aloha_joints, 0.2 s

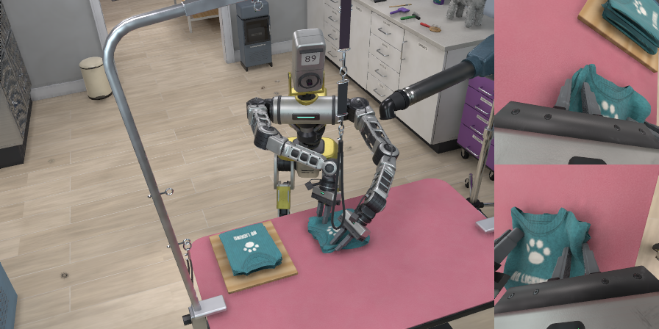R joints 98 -11 -106 61 -101 79 121, 540 79 920, 42 -15 -90, -68 -71 -19, 22. L joints 78 23 -72 40 -71 61 -42, 677 132 921, 33 -63 -71, -77 -61 18, 20. Torso joints 374. Base. Camera 1981 96 2189, -81 -16 -57, -14 99 -8
[1.361, 0.402, -1.261, 0.701, -1.232, 1.063, -0.729, 0.18, 1.703, -0.189, -1.855, 1.069, -1.771, 1.386, 2.112, 0.20, 0.374, 0.000, 0.000, 0.000]

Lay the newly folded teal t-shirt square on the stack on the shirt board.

[1.359, 0.406, -1.262, 0.713, -1.232, 1.064, -0.718, 0.15, 1.700, -0.185, -1.858, 1.076, -1.784, 1.368, 2.127, 0.17, 0.374, 0.000, 0.000, 0.000]
